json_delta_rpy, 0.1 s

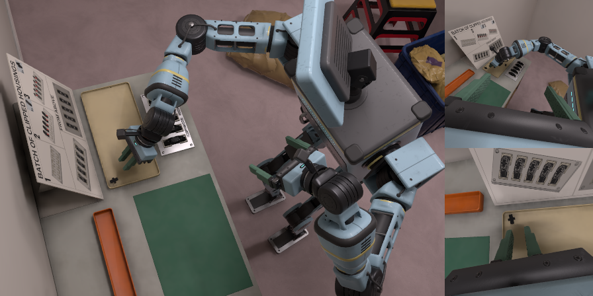R 671 -225 65, 55 0 -84, -1 -100 -1, 23. L 414 79 459, 15 -83 -54, -98 -19 2, 110. Base. Camera 891 389 1515, -32 -32 -89, -86 49 13

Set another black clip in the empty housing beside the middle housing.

{"right": {"position": {"x": 8.1, "y": 4.1, "z": -6.8}, "rotation": {"roll": 0.1, "pitch": 0.0, "yaw": 0.4}}}
